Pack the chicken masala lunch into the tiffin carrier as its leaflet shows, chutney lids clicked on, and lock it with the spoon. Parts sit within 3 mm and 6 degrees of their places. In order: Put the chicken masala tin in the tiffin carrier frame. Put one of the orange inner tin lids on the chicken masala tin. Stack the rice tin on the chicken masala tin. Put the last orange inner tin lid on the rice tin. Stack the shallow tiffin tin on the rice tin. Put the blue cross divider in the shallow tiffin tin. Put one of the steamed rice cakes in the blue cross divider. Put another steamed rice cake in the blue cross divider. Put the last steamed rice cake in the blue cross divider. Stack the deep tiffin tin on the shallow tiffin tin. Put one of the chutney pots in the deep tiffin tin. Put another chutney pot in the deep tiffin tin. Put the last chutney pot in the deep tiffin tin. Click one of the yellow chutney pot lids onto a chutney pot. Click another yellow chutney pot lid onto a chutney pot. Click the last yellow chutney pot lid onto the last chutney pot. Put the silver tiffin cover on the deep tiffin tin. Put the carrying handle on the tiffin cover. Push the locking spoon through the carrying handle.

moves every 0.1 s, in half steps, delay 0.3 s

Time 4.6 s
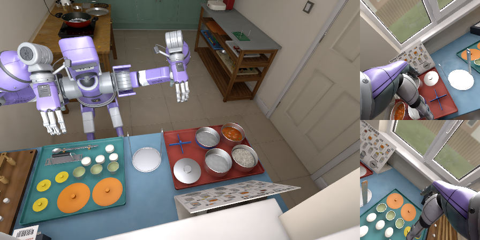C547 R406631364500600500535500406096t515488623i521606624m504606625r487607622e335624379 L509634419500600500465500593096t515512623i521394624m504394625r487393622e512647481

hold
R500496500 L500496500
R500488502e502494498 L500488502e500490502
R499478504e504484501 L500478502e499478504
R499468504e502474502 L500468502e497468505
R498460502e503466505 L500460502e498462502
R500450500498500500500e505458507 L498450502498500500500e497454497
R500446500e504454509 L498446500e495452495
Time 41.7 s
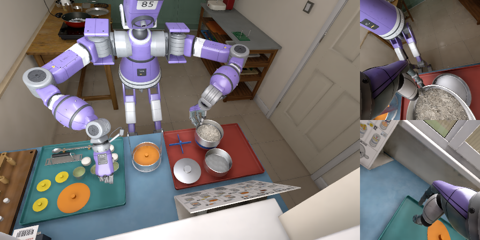C547 R444689338500600500524500403017t515524624i515569625m507543574r490540566e375620399 L541676413521595475559468426000t516460624i522446625m502448624r487450622e583607462

R393526467 L386506523498498500500
R402530471 L384506525
R427534479 L382506522500498502500e437506416
R456532486 L383506516500496502500t502467482i498519491e427504416
R483520494 L385506509e416506417
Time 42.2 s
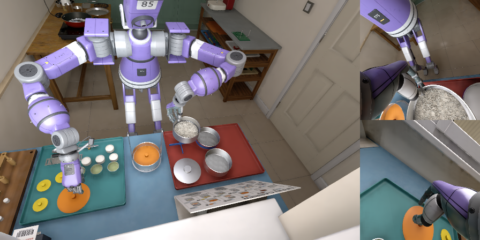C547 R418695330500600500523500403017t515524624i515569625m507543574r490540566e365619406 L515679418521594475560467427000t516460624i522446625m502447624r487450622e575608446

L384508498498496500500e406510419
R500500500 L389510481498496500500e403516431
L399516465498496500500e406520444
L420524445e419522459
L441528435498496502500e435520471
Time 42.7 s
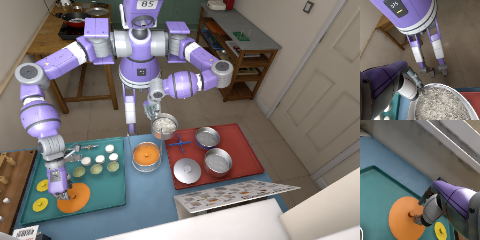C547 R405702326500600500523500403017t515524624i515569625m507543574r490540566e364622408 L482681422521595476562468428000t515460624i518445625m502448624r487450622e555610424

L465524439e458518484
L483518451498498500500e473514492
L495512466e485504494
L499508479t502467482i501521490
L501504488
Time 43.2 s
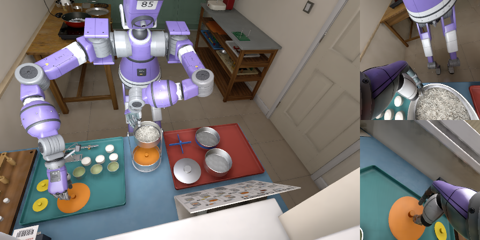C547 R404702326500600500523500403017t515524624i515569625m507543574r490540566e364622408 L463687410522595477564468431000t515460624i518445625m502448624r487450622e536616414

hold
hold
hold
R500522500 L505498477496498499500
R500542500500502500500t500503500i500498500 L510498455
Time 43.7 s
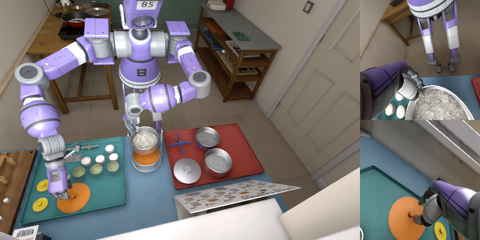C547 R405702326500600500523500403017t515524624i515569625m507543574r490540566e364622408 L462689404522595477565468431000t515460624i522447625m502447624r487450622e534617414

R502552500t500505500i500495500 L513500442
R500546500t500505500 L512502447
R500530502t500504500i500495500 L509504461
Rt500504500i500495500 L505504477
R500500500t500504500i500495500 L502506490
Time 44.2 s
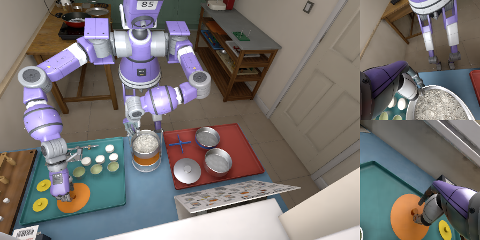C547 R405707326500600500523500403015t515526624i515569625m507543574r490540566e366625407 L464689398522594476565467432000t515460624i522447625m502447624r487450622e533618414

Rt500504500i499500500 L500508498
Rt500502499i500497499 L500510500
Rt501507497i502491497m500500498r500500499 L500510500t501474488i498515493m502508496
Rt501513496i502485495m500500497r500500497 L500508500500500500500t500491497i499505498m501503499
Rt501515496i502484495m500500497 Lt500501500i500499500m500499500r500499500e498494500
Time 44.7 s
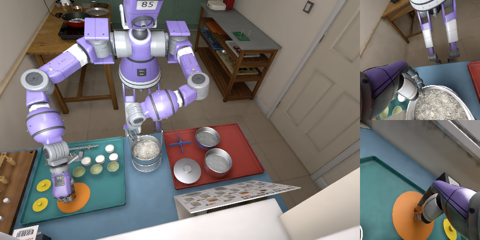C547 R405712326500600500522500403006t515532625i515562626m507543574r490540566e367627406 L466691391522594476565467432000t515460624i522447625m502447624r487450622e532619413

Ri502486495m500500497r500500497 L500500500t500501500r500498500
Rt501515495m500500497r500500497 Lt500501500i500498500m499498500r500497500
Rm500500497 Lt500502500i500498500m499498500r500497500
Rm500500497r500501497 Lt500505500i500494500m499493500r500493500
Lt500508500i499491500m501491500r500489500
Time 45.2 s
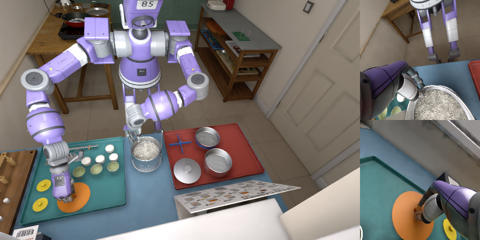C547 R405712326500600500522500403004t515533624i516560625m507544571r490540562e367627406 L466693391522595476565467432002t516462624i522445625m503446625r487449622e532619413

Rm500500497r500501497 Li499494500r500489500
Lm502496501
R500496500m500500497r500501498 L500496500
R502478500 L500478500i500499500
R510458502 L502460500i500498500m500499500r500499500
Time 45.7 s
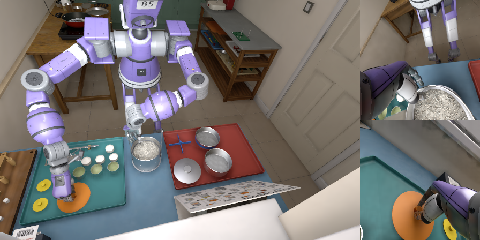C547 R405712326500600500522500403004t515533624i516560625m507544567r490541559e367627406 L466693391522594476565467432015t515469624i522438625m502438624r487440622e532619413

R533448508m500501498r500501499 L511454505500498500500
R560448516502498498500e499476494 L526462510502494502500
R587450524502496500500e509478488 L555474519503488503500
R600454531500496500500e519486482 L582486527505484505500
R607454535e523490481 L597496533505482505500
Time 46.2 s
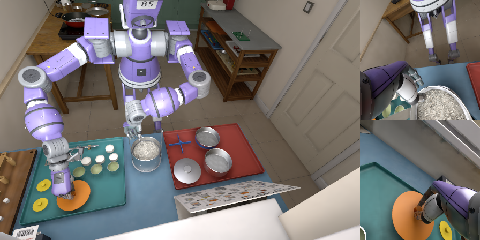C547 R406707326500600500522500403004t515533624i516561625m507544564r490542556e365624407 L466687391522594476565467432021t516471624i521435625m504435625r487434622e534616414

R608454539500496500500e530490476 L606502537505480505500
R608456539e537492474 L610506538505480505500
R608458537e546492469 L610508538507480506500
R610462531500496500500e557494466 L608514539507480506500
R611466527e565494466 L606518539505482505500
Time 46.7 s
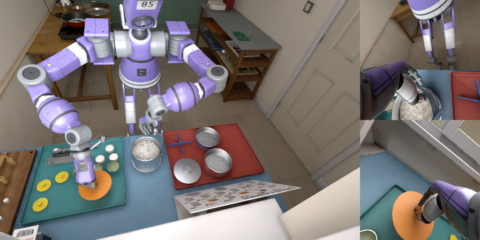C547 R432693334500600500525500403004t515533624i516561625m507545562r490543555e370620403 L486683398521596481575472441021t516471624i521435625m504435625r487434622e555614424

R613472526502496500500e578496464 L606522537505482505500
R614476530e579498469 L606524537505480505500
R602480540500496500500e571500475 L605526536505480505500
R584482554e555498484 L605526536503482505500
R559488575e535500492 L599530535503482505500
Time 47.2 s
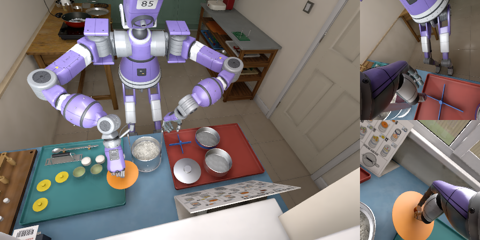C547 R460684342500600500528500404004t515533624i516561625m507545562r490543555e385619394 L514687408518598489586479454021t516471624i521435625m504435625r487434622e576615448

R536492592500498500500e517502496 L589532531503484505500
R513500606e500506500 L563532523503488503500
R496504606500498500500e491508502 L536530512502492502500
R489506584 L514518503
R489512559502498500500
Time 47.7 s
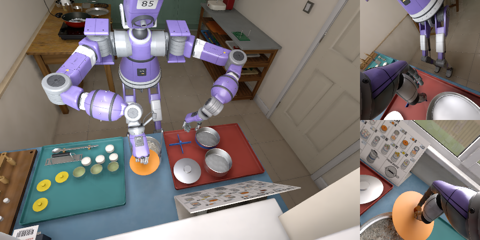C547 R479680356500600500529500404004t515533624i516561625m507545562r490543555e397619390 L538693417515599494593484467021t516471624i521435625m504435625r487434622e584616469

R490514535 L500502500
R494514519 L500500500
R496508507
hold
hold
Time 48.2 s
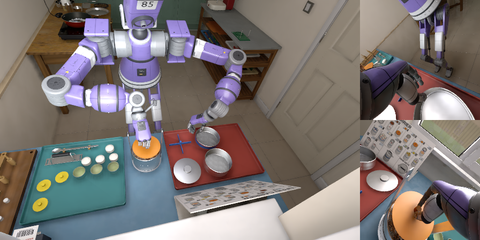C547 R478682377500600500531500405004t515533624i516561625m507545562r490543555e396622391 L545698419513599496595486471021t516471624i521435625m504435625r487434622e585617472

hold
R500512500500500498500 L498522500
R498524500 L498542502t499498500i500501500m500503500r500504500
R498534500 L500552502500498498500t499495500i500503500m500505500r500506500
R498536500 L502544500m500505500r500506500
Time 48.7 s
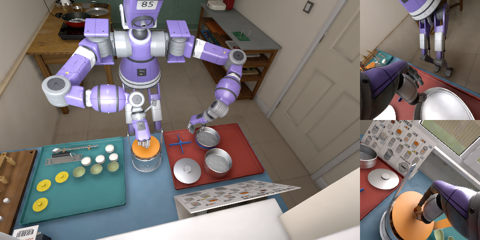C547 R478683378500600500531500405004t515533624i516561625m507545562r490543555e395622391 L545698419513599496595486471021t516471624i521435625m504435625r487434622e585617472

R500534500e502514502 L500528500500500500500t500496500i500503500m500505500r500506500
R500530500t502510497i502489496e502512502 Lt500496500i500503500m500505500r500506500
R500518500498500498500t501503499i501496499e502506502 Lt500496500i500503500m500505500r500506500
R500510500t500499500i500501500e500504502 L500500500t500496500i500504500m500505500r500506499
Ri500501500e502500500 Lt500496500m500505500
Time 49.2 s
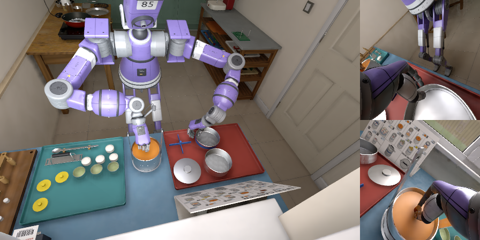C547 R477692378501600500531500405004t515534624i515561625m507545562r490543555e395627392 L544708419514599496595486472011t515466624i521438625m504441625r487442622e584621469

Rt500499500i500502500 Lt500496500i500504500m500504500
Rt500498500i500502500 Lt500501500i500504501m500501500r500501500
Rt500496500i500504500 Li500504500
Li500505500
Rt500497500m500499505r500498505 Lt501490497i499504498m501504498r500503500
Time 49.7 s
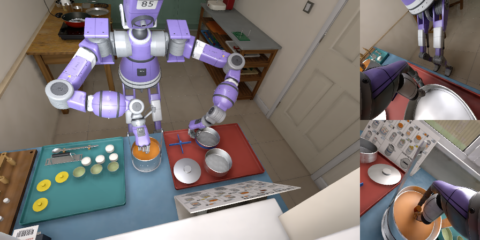C547 R477693378502600500531499405007t515532624i516563625m507545562r490543555e395627392 L544708419514599496595486472002t515462625i521443625m504447626r487449621e584621469

Rm500499506r500499505 Lt503476491i499511495m501508496
Rm500500506r500500506 Lt505464482i498518490m501511494
Rm499500506r500499506 L500494500t505464481i498520490m501513494
Rm499500505 L500484500m501513493
Rt500499500i499500500m500499504r500499503 L500474500
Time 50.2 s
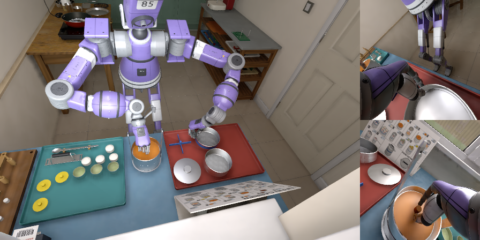C547 R477693378502600500531499405013t515527624i516567625m507544567r490542560e395628392 L544708419514599496595486472000t515461624i521447625m504447626r487451621e584621469

Rm500500502 L500470500
Rm500500502r500500501 L500478500m497514492
hold
hold
Lm504511494
